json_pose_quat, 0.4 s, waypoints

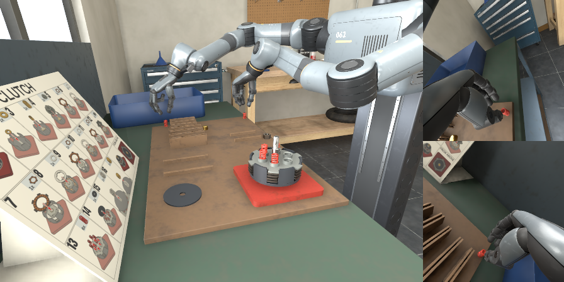R 672 -363 79, 0 0 -100, 100 -5 0, 17, tips 17 30 124, 25 63 125, 6 63 125, -13 40 67. L 359 -284 79, 0 0 -100, -31 95 0, 19, tips 17 -29 124, 25 -65 125, 6 -64 125, -13 -40 67. Base. Camera 849 541 310, -35 -86 -38, -92 40 -6
{"right": {"position": [0.672, -0.363, 0.079], "rotation": [0.000, 0.725, 0.689, 0.000], "gripper": 0.017, "thumb": [0.017, 0.030, 0.124], "index": [0.025, 0.063, 0.125], "middle": [0.006, 0.063, 0.125], "ring": [-0.013, 0.040, 0.067]}, "left": {"position": [0.359, -0.284, 0.079], "rotation": [0.001, -0.159, 0.987, 0.001], "gripper": 0.019, "thumb": [0.017, -0.029, 0.124], "index": [0.025, -0.065, 0.125], "middle": [0.006, -0.064, 0.125], "ring": [-0.013, -0.040, 0.067]}, "base": [0.000, 0.000, 0.000]}

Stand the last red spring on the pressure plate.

{"right": {"position": [0.672, -0.364, 0.079], "gripper": 0.016}, "left": {"position": [0.360, -0.285, 0.038], "rotation": [0.001, -0.159, 0.987, -0.004], "gripper": 0.020, "thumb": [0.017, -0.028, 0.124], "ring": [-0.013, -0.040, 0.066]}}
